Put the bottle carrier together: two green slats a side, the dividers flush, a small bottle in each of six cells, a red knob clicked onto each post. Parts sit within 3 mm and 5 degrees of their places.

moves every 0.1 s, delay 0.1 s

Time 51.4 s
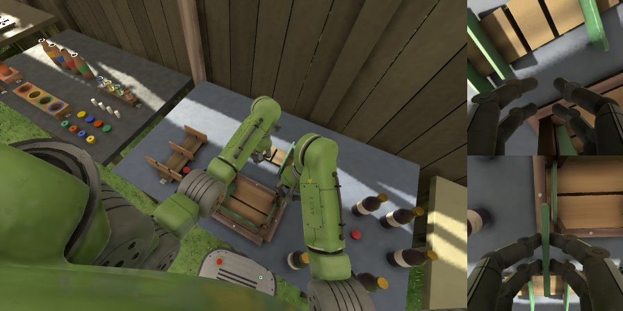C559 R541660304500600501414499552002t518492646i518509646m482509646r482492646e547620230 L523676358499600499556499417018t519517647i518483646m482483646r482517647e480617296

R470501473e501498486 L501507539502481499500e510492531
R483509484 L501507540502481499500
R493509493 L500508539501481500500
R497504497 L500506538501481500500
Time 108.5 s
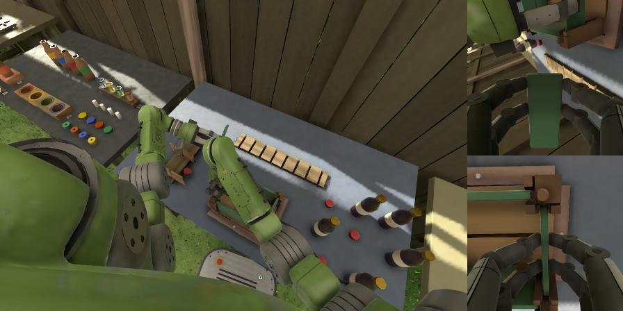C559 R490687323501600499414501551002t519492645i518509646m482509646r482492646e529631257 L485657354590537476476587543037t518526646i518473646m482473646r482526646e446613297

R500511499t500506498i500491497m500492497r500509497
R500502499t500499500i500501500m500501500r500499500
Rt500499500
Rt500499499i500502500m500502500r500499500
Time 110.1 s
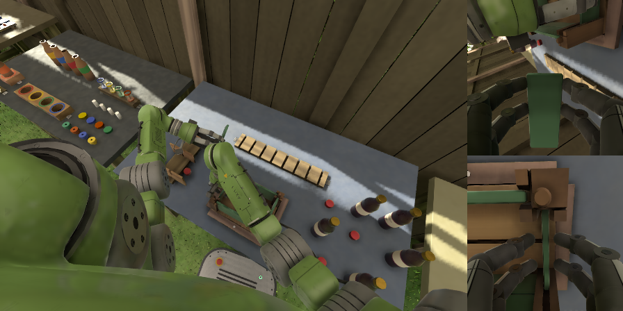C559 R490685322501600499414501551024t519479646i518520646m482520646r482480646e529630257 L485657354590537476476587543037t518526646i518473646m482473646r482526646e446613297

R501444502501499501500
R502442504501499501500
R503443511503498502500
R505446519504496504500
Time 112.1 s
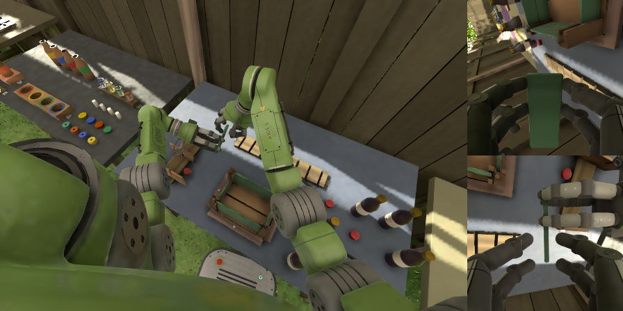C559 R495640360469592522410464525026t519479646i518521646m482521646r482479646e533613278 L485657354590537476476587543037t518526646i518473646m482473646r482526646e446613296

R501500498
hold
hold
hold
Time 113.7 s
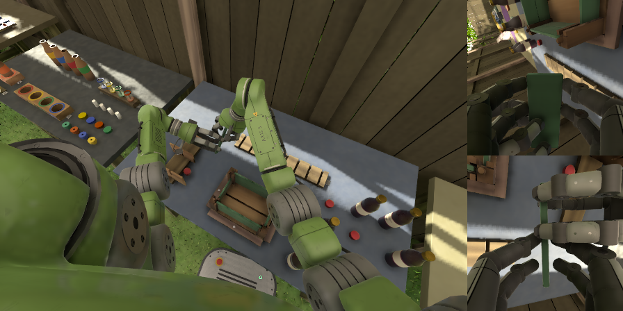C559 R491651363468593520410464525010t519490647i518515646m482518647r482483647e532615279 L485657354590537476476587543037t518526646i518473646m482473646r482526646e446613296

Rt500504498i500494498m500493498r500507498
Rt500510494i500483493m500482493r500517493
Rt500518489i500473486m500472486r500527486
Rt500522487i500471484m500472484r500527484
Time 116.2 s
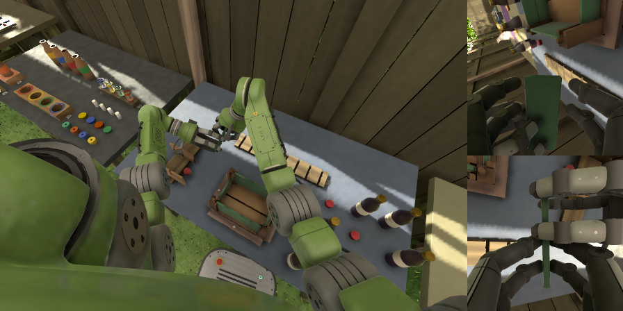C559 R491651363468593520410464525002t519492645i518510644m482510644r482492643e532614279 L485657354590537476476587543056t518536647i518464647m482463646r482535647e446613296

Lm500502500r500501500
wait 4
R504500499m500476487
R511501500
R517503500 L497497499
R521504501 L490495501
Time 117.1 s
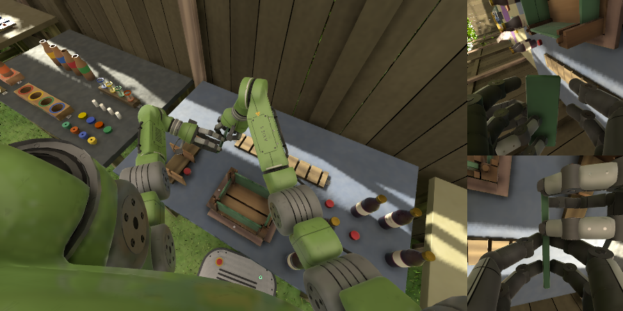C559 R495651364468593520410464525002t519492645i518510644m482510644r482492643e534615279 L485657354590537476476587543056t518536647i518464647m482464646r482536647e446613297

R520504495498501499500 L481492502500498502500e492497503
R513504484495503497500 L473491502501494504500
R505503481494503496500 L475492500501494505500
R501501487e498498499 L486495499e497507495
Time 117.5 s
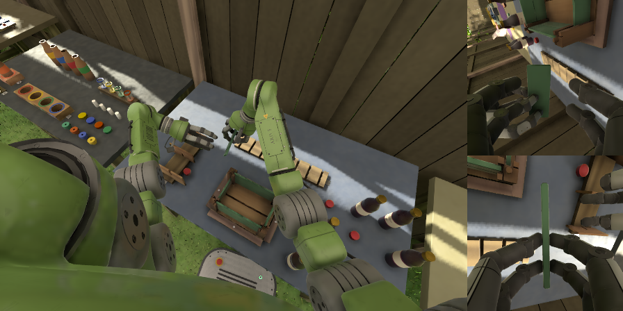C559 R500654359472595516410468529002t519492645i518510644m482510644r482492643e535616277 L475654356590541481470586542056t518536647i518464647m482464646r482536647e442612295

L497498499500499501500
hold
R500500495498501499500 L500499499500498502500t501495500i500504500m500504500r500495500
R496502480493503496500 L494500495501492506500t501490500i500510500m500510500r500490500
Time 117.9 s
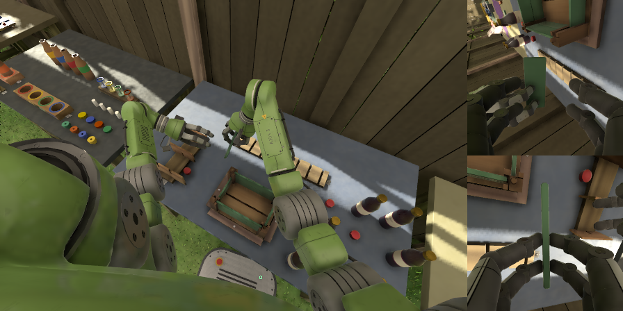C559 R500653358473595514410470531002t519492645i518510644m482510644r482492643e535615277 L474653356589542483467585541055t518535647i518464647m482464646r482535647e443613294

R492503466489505494500 L489500491502487509500t500488500i500512500m500512500r500488500
R490502460488506493500 L487500489501484511500t500488500i500512500m500512500r500488500
R491503459487506494500 L488501490500484511500t500489500i500512500m500512500r500488500
R492504461486506494500 L488502492499484512500t500495500i500505500m500505500r500495500
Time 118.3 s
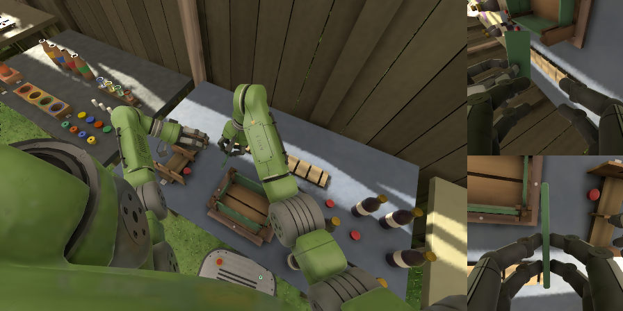C559 R497654344482598500411483542002t519492645i518510644m482510644r482492643e532614273 L469654354583555502448578534027t518520647i518478647m482478647r482522647e446618281

R492507463486506494500 L489502494499484512500t500496500i500505500m500505500r500495500
R492510465486506495500 L489501494498484511500t500497499i500504499m500504499r500496499
R494514469488505496500i500473484m500477488 L488502493497484511500t500499500i500501500m500501500r500498500
R496516480493503498500 L488502492497484511500i500502500m500501500
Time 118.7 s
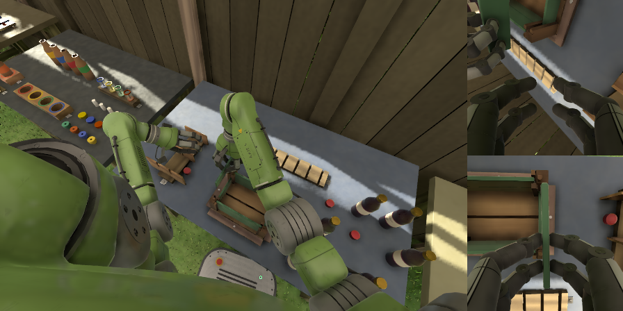C559 R493658329488598483414498551002t519492645i518510644m482510644r482492643e530613270 L463655352571568518429569517017t519516646i518483646m482483646r482516646e450620270

R499516490497501499500e500504497 L489501492497485511500
R500509496 L489501492496485511500m500501500
L489502493495484510500
L501500499500500500500
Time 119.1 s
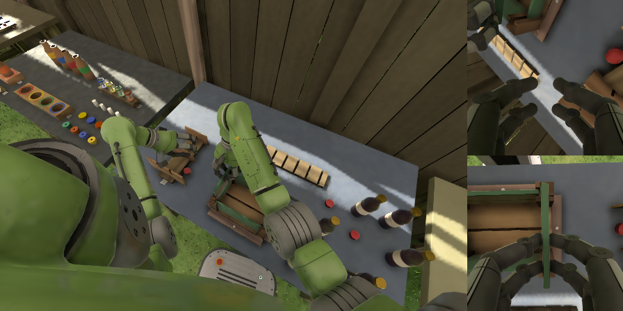C559 R493663327488597481414500551002t519492645i518510644m482510644r482492643e529615269 L459656351559576526421561504017t519517647i518483647m482483646r482517647e452621264

R500500500
hold
hold
hold
L501499498
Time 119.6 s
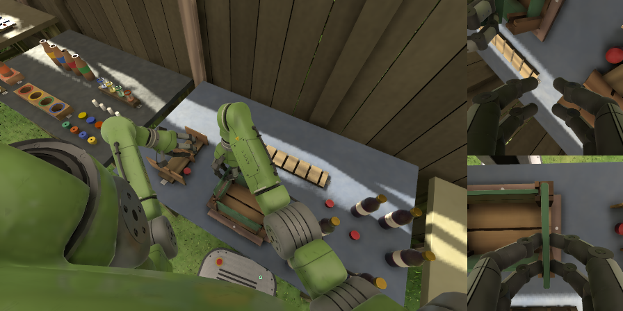C559 R493664327488597481414500551002t519492645i518510644m482510644r482492643e530615269 L459656351559576527420560504017t519517647i518484647m482484646r482517647e452621264

hold
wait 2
L500500499499499500500
L498502497496497502500
L496505494492494504500e500501502
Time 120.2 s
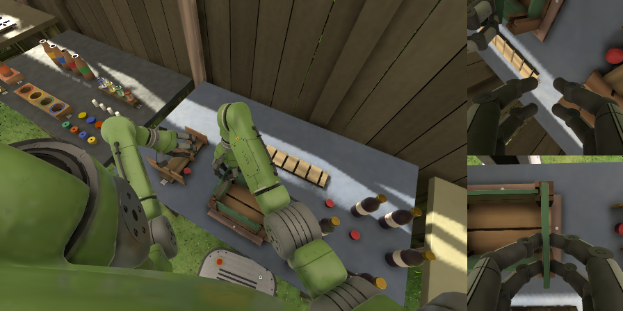C559 R493664327488597481414500551002t519492645i518510644m482510644r482492643e530615269 L459656351559577526420560502017t519517647i518484647m482484646r482517647e452620264

L493509492487490506500e499503503
L489512491483485508500
L485512490480481510500
L481512488479477513500
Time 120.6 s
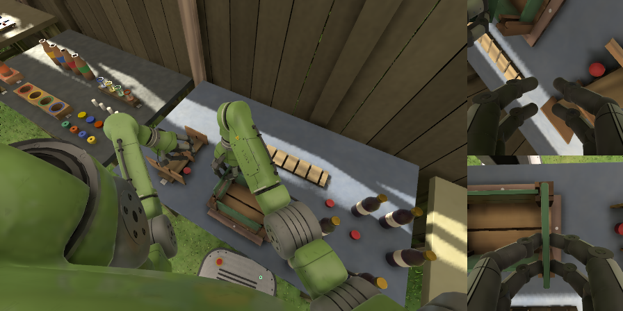C559 R493663327488597481414500551002t519492645i518510644m482510644r482492643e530615269 L455660348547586519417550478017t519517647i518484647m482484646r482517647e452619265

L478510488480474515500
L476507489482472516500
L477503491485472517500
L478500492489473516500
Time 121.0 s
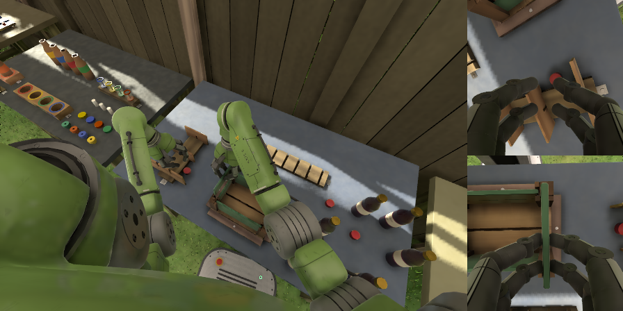C559 R493663327488597481414500551002t519492645i518510644m482510644r482492643e530615269 L444664344523597507425522437017t519517647i518484647m482484646r482517647e453616267

L481498493492477515500
L485497495495482512500
L490497497497488508500
L495498497499493504500
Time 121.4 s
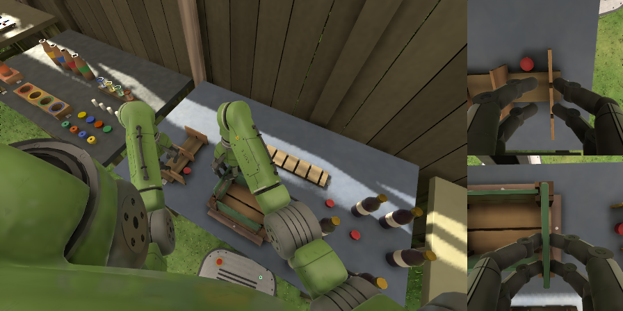C559 R493663327488597481414500551002t519492645i518510644m482510644r482492643e529615269 L436664342502600501446502416017t519517647i518484647m482484646r482517647e453614267

L499499498
hold
hold
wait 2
L502499498
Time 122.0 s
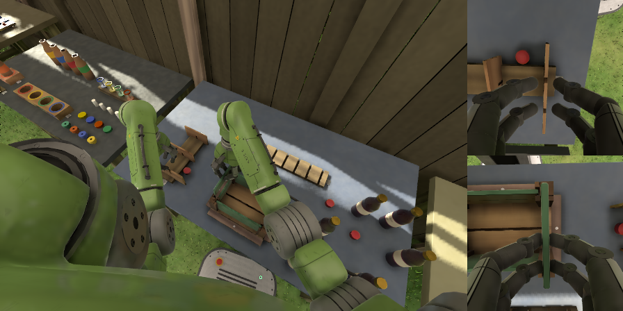C559 R493663327488597481414500551002t519492645i518510644m482510644r482492643e530615269 L435664341500600500449500414017t519517647i518484647m482484646r482517647e453614267

hold
hold
hold
R501505499497500502500 L498506500
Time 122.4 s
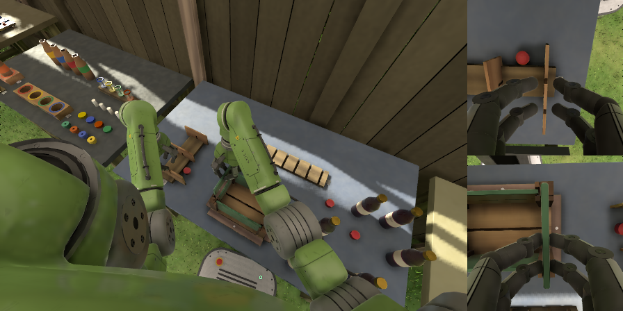C559 R493663327488597481414500551002t519492645i518510644m482510644r482492643e529615269 L436664341500600500449500414017t519517647i518484647m482484646r482517647e453614267

R501512499494500505500i500472483m500477489e501500505 L494515502e498514505
R501515500495500504500 L490527504500501500500
R501514500497500502500 L487533506500501501500
R502508501 L485532507
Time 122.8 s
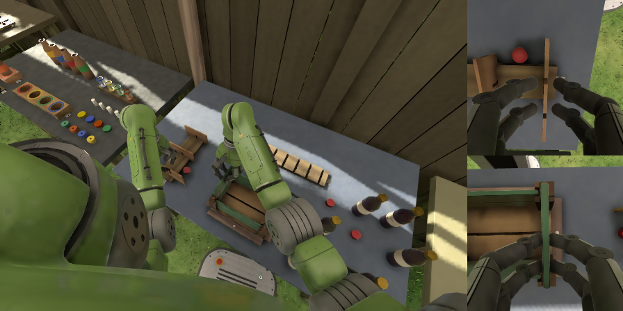C559 R492667327484595475414499551002t519492645i518510644m482510644r482492643e530614271 L432673343500600499448500415017t519517647i518484647m482484646r482517647e452619269

R502508500501500500500 L486527506t500497500i500503500m500502500r500497500
R501513499505500498500 L491520503t500495500i500505500m500504500r500495500
R499521496507500497500 L497513500t500495500m500504500r500494500
R500524495505500497500 L500506499t500495500i500505500m500504500r500494500
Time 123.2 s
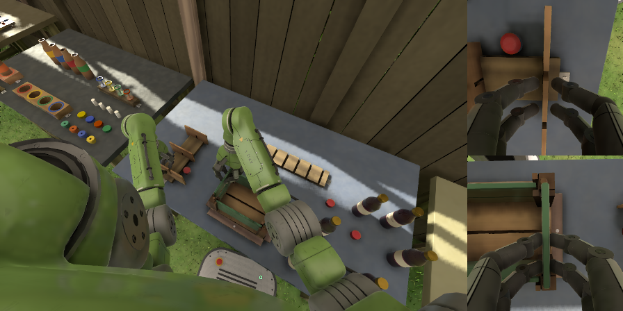C559 R493673327486597479414499551002t519492645i518510644m482510645r482492643e530619269 L428682345500600499448499415009t519512647i518487647m482486646r482513647e451623272

R500520497t500516491i500478488m500483492r500518491 Lt500495500i500505500m500504500r500494500
R500511499t500506498i500492497m500494498r500506498 Lt500495500i500505500m500504500r500494500
R500503499t500499500i500501500m500501500r500499500 Lt500497500i500501500m500504500r500494500
Rt500499500i500501500m500501500 Lt500495498i500507497m500506498r500493497
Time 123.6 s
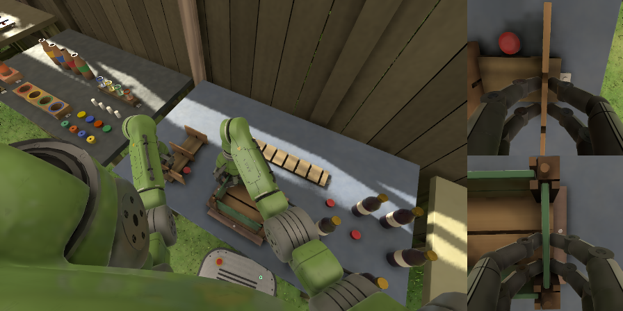C559 R493678327487597481414499551004t519491646i518511645m482511645r482491644e530621268 L428683345500600500448500415003t519509647i518490647m482489647r482508648e451623271

Rt500498500i500501500m500501500r500499500 Lt500487493i500520490m500518491r500481490
Rt500498500i500501500m500502500r500498500 Lt500479488i500531481m500530482r500471481
Rt500498500i500502500r500498500 Lt500478486i500534478m500532479r500468478
L501499499t500478487i500533479m500532480r500469479
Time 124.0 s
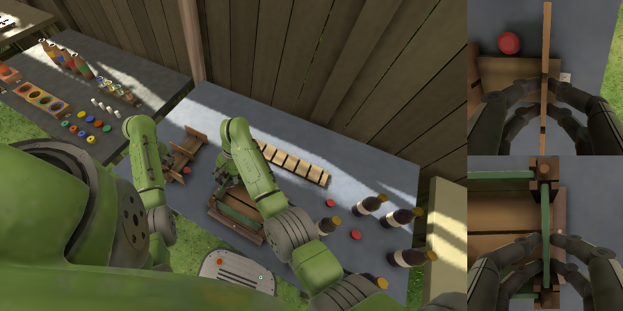C559 R493678327487597481414499551008t519489646i518513645m482513645r482489644e530621268 L428683345500600500448500415000t519507646i518491646m482490646r482506646e451623272

Rt500496500i500502500m500501500r500498500 Lm500531481r500470480
Ri500501501m500502501r500497502 Lt500479488
Rt500496500i500502501m500502501r500496502
Rm500502501
R501500499t500498501r500498501
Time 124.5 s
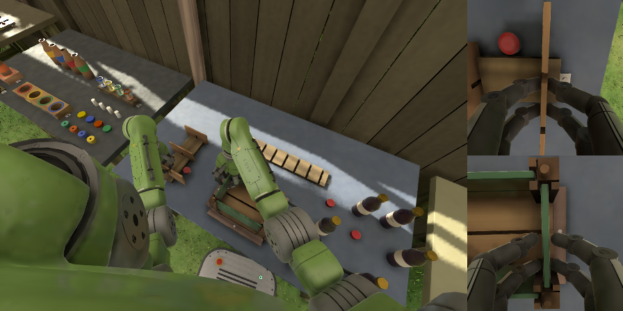C559 R493678327487597481414499551016t519484646i518516646m482516646r482484646e530621268 L428683345500600500448500415000t519506646i518491646m482491646r482506646e451623271

Ri500501501r500498501
hold
Rm500501500
hold
R500495498 L500495499
R500487498 L500487499
R500473499t500495500i500505500m500505501r500495500 L502476499
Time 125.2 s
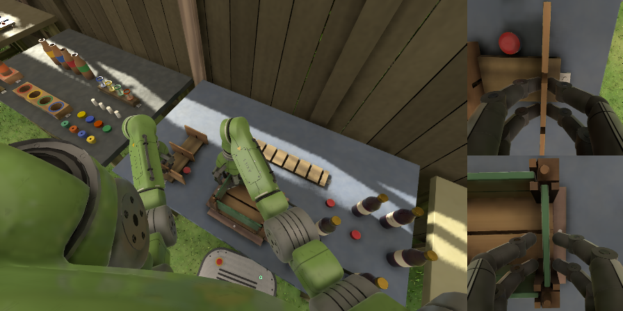C559 R493676327487597481414499551018t519483647i518517647m482517646r482483647e530621267 L428681345500600500448500414000t519506646i518491646m482491646r482506646e451622271

R501459499t500489500i500511500m500511501r500489500 L504464500
R511456497501499500500t500487500i500514500m500514500r500487500 L512456504500501500500
R529464494501500499500e504487498 L523454509500502500500e501482511
R545478491501500499500r500494500 L536463515500502500500e503488515
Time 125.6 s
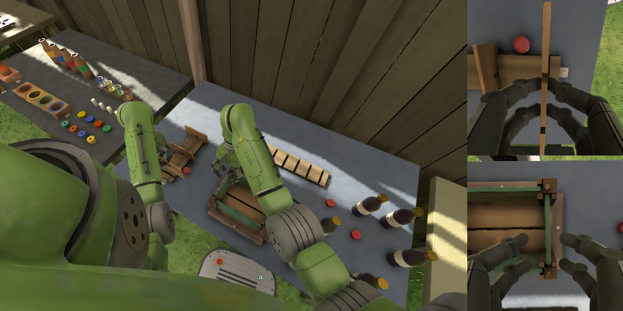C559 R498661326488598482414499551043t519470647i518529647m482529647r482472647e533615266 L433665347499600500447500415000t519506646i518491646m482491646r482506646e452616273

R554488489502500499500m500502500 L546474520500503500500
R558495488502500498500 L552485522500504499500
R559498488502500497500 L554491522500504499500
R558497489502500497500 L553492521500503499500
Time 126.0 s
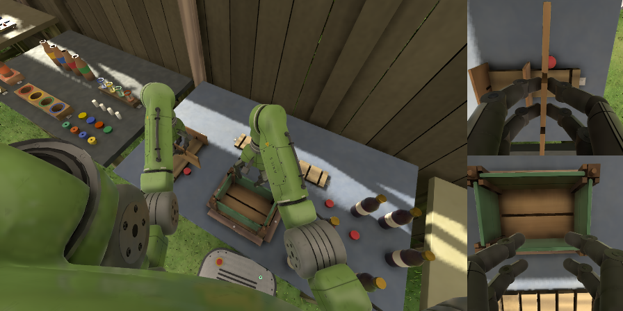C559 R520659322489598486414498551046t519469647i518531647m482531647r482469647e541615257 L452659356499600500443500418000t519506646i518491646m482491646r482506646e454613281

R558497488502500498500 L554493517500504499500
R558497488502500498500 L556492510500504499500
R558497488502500497500e509498490 L557492502501505500500e516496509
R559496488502500497500 L556491491501505500500e516501501
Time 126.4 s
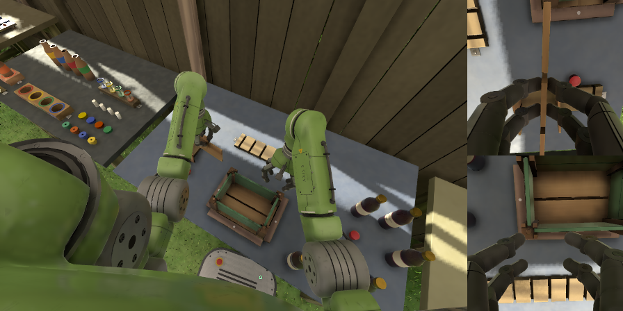C559 R543657317492599489414499552046t519469647i518531647m482531647r482469647e548614249 L475656360499600500438499421000t519506646i518491646m482491646r482506646e461610287

R559496488502500498500 L553491478501505499500e513503492
R559497488502500498500 L547491467500505499500e509504483
R558497488502500497500 L539492458500504499500e505507477
R558497488502500497500 L532493452500504499500e501510473
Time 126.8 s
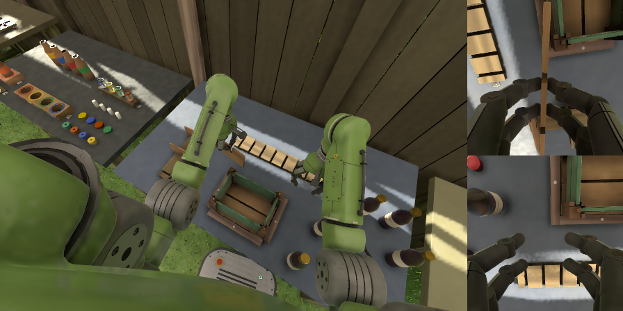C559 R566656312493599492414499552046t519469647i518531647m482531647r482469647e552613245 L495653348499600501433500426000t519506646i518491646m482491646r482506646e464612280

R557496488502500497500 L526493448499504499500e496507471
R558497489502500497500 L522494446499504499500e493504470
R558496489502500497500 L521494445499504500500e490502471
R558497489502500497500 L520497446499503500500e489502474
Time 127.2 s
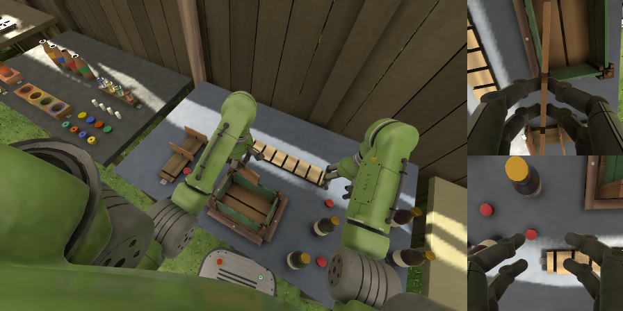C559 R590654308496600495415499552046t519469647i518531647m482531647r482469647e558611245 L505650327500600501429501429000t519506646i518491646m482491646r482506646e462614268

R558496489503500497500 L519501448499503500500
R555497489 L515508459
R551496490502500498500 L508514476499502500500
R544497492502500498500 L502514490
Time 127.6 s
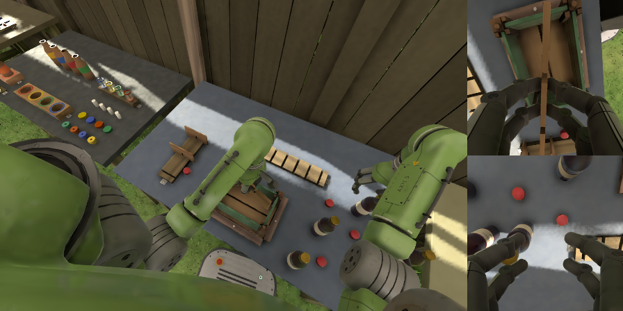C559 R610653304498600498415499552046t519469647i518531647m482531647r482469647e563610247 L511652311500600501427501432000t519506646i518491646m482491646r482506646e458615262

R535498494502500498500 L499508498
R523498495 L499502499499500499500
R510498496
hold
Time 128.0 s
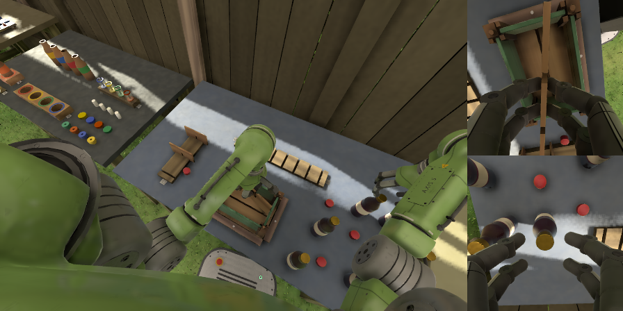C559 R623652301499600500415499552046t519469647i518531647m482531647r482469647e570609248 L511655310500600500426500432000t519506646i518491646m482491646r482506646e456617261

L498499499
hold
hold
hold
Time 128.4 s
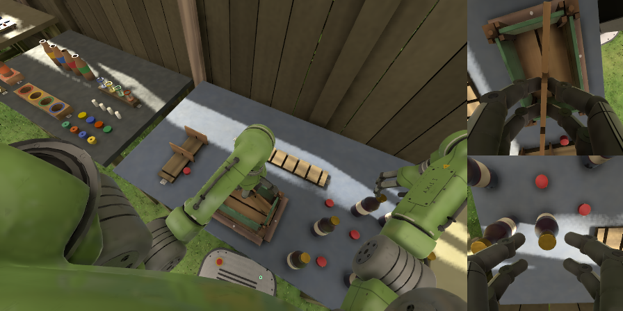C559 R623652301500600500415500552046t519469647i518531647m482531647r482469647e571609249 L511655310500600500426500432000t519506646i518491646m482491646r482506646e457617261

R498499501 L498500500
hold
R498499500
hold
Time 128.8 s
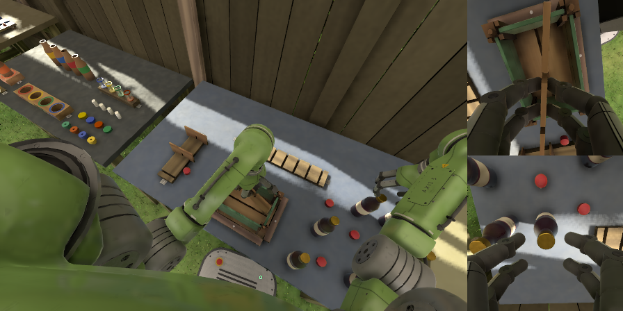C559 R623652302500600500415500552046t519469647i518531647m482531647r482469647e570609249 L510655310500600500426500432000t519506646i518491646m482491646r482506646e457617261

hold
L499505499501499500500
L498511498
L498518498
L499524498500498500500
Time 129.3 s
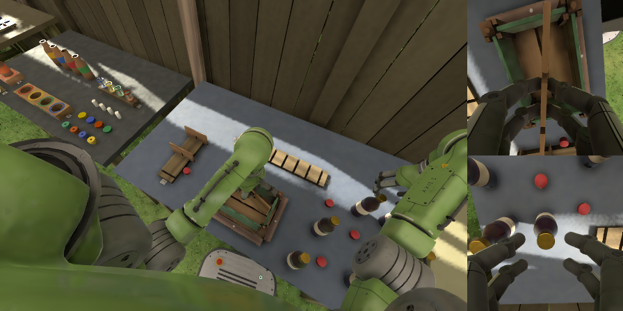C559 R623652302500600500415500552046t519469647i518531647m482531647r482469647e570609249 L510659310500600501427501432000t519506646i518491646m482491646r482506646e456620260

L499531499500492499500
L499535499501485499500t500480488i500533479m500532480r500470481
L500536499500481499500
L500534499500482499500
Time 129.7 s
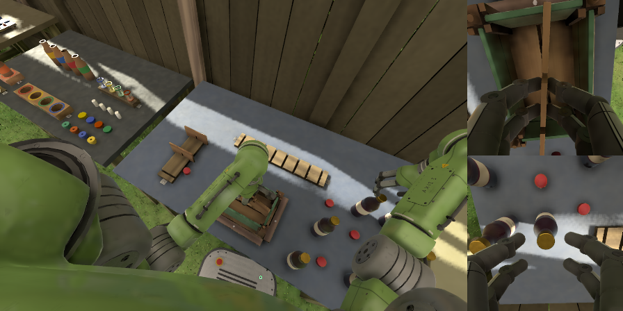C559 R623652302500600500415500552046t519469647i518531647m482531647r482469647e570609249 L510673310501600501440501420000t519507646i518491646m482491646r482506646e454627258

L499526500500488498500
L498518500499495498500
L497509500
L496503500
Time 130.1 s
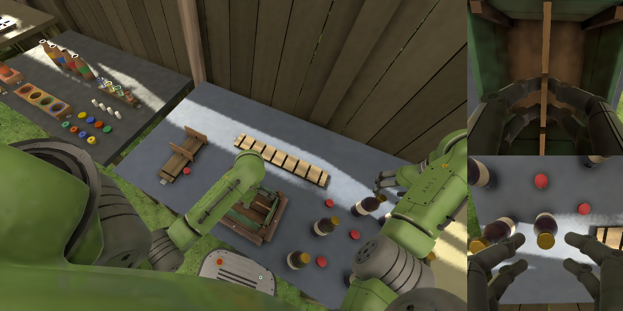C559 R623652302500600500415500552046t519469647i518531647m482531647r482469647e570609249 L510682310502600500450501414000t519507646i518491646m482491646r482506646e453629258

L498501499501501501500
L499503499502501502500
L500506499
L500508499
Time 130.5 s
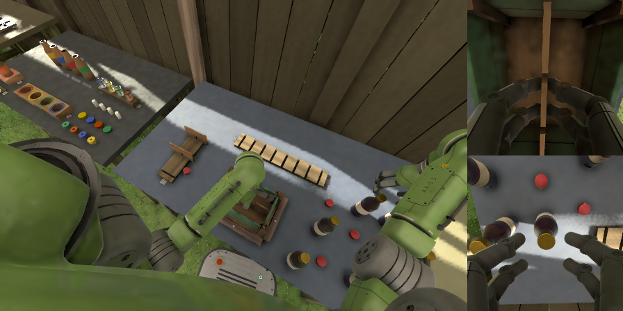C559 R623652302500600500415500552046t519469647i518531647m482531647r482469647e570609249 L510683310501600501449501414000t519507646i518491646m482491646r482506646e453630258

hold
hold
L499502499
hold
L499502499500500501500t500484492i500526486m500525486r500477487
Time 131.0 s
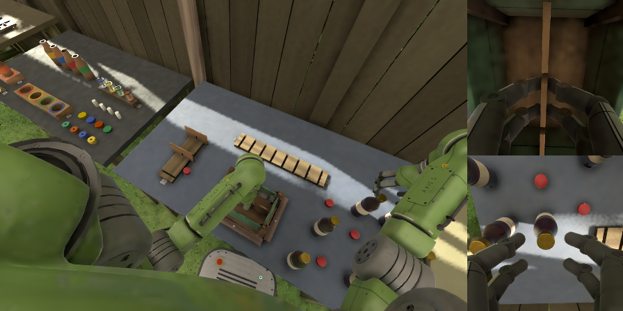C559 R623652302500600500415500552046t519469647i518531647m482531647r482469647e570609249 L510684310501600501449502414000t519507646i518491646m482491646r482506646e453630258

L499501499t500495497i500509496m500509496r500491496
L499500499t500501500i500499500m500499500r500501500
Lt500501500
Lt500501500i500498500m500498500r500501500
Lt500502500i500498500m500498500r500502500
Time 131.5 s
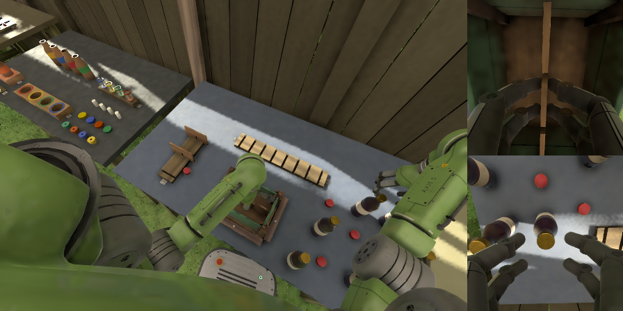C559 R623652302500600500415500552046t519469647i518531647m482531647r482469647e570609249 L510684310500600501449501414004t519509646i518489646m482489646r482508647e453630258

Lt500506500i500495500m500495500r500507500
Lt500507500i500494500m500494500r500509500
L500492499i500496500r500507500
L499482500m500499500r500503500
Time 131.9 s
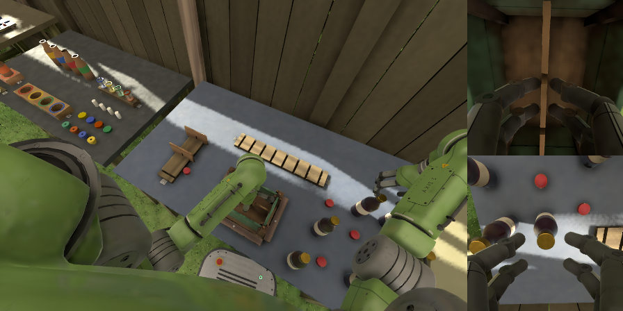C559 R623652302500600500415500552046t519469647i518531647m482531647r482469647e570609249 L510684310500600501449501414015t519515646i518484646m482484646r482515647e453630258

L498468501
L496459504
L488463517
L478474532
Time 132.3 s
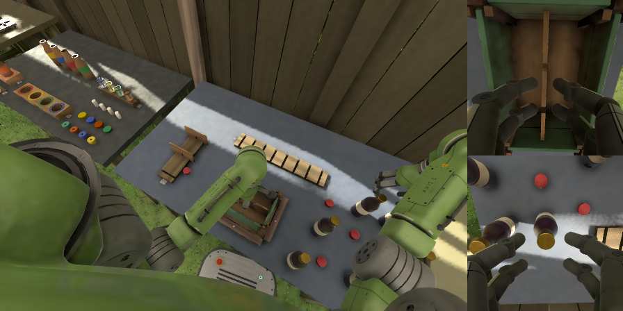C559 R623652302500600500415500552046t519469647i518531647m482531647r482469647e570609249 L509671311500600502449502414017t519516646i518483646m482484646r482517647e455624259

L470488543
L468497547
L467502548
L467503548
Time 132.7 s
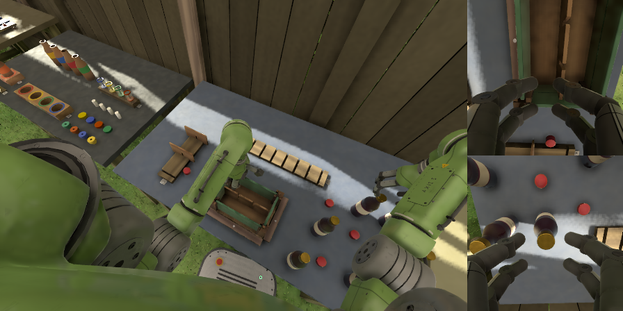C559 R623652302500600500415500552046t519469647i518531647m482531647r482469647e570609249 L498666329500600501449501414017t519516646i518483646m482484646r482517647e459623267

L467503548
Re500499500 L467502548e505504535
L467502548500500500500
L467502548
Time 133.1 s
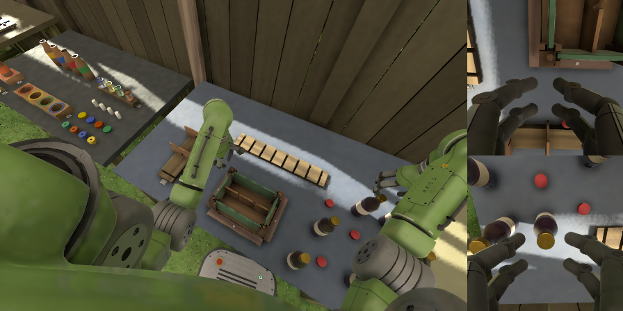C559 R623651302500600500415500552046t519469647i518531647m482531647r482469647e570608249 L485667349500600500449500414017t519516646i518483646m482484646r482517647e461623281

L467502549
L467502549501500501500
L467502548
L468502548
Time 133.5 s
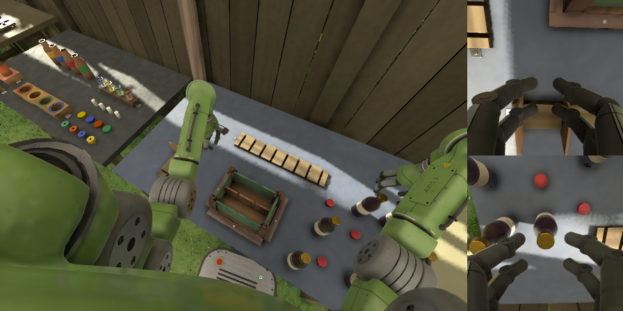C559 R623651301500600500415500552046t519469647i518531647m482531647r482469647e570608248 L472668370500600499449499414017t519516646i518483646m482484646r482517647e460620298

L469503547
L470503544
L479508531
L489513516
